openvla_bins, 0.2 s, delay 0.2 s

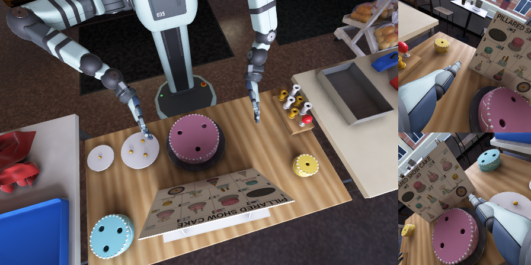R -150 -55 680, 96 19 20, -24 94 24, 23, tips 46 87 63, 22 120 81, 4 126 89, -15 122 82. L 158 -91 723, -69 67 29, -72 -68 -15, 25, tips 46 -87 63, 23 -120 82, 3 -129 86, -15 -122 82. Base. Camera 799, -5 -40 -91

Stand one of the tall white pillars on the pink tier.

128 128 128 128 128 128 73 128 128 128 128 128 128 128 128 128 128 128 128 128 128 128 128 128 128 99 117 169 151 124 143 138 129 185 111 132 185 122 128 128 128
